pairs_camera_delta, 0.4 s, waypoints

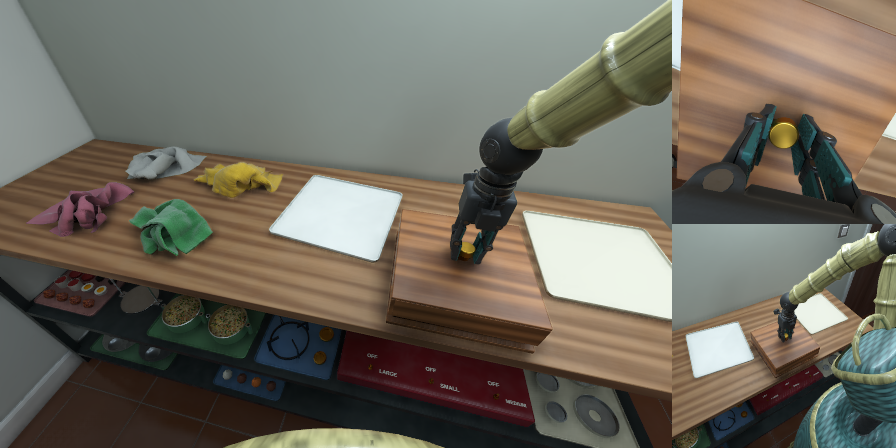R 273 50 620, 0 74 67, 97 16 -17, 33. Base. Head 1 41. Camera 1382, 0 -75 -66

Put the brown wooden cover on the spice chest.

position x=+0 y=+6 z=+5 rotation rx=-0.7 ry=+0.0 rz=+0.0 grip=-10 | base forward=+0 left=+0 turn_left=+0.0
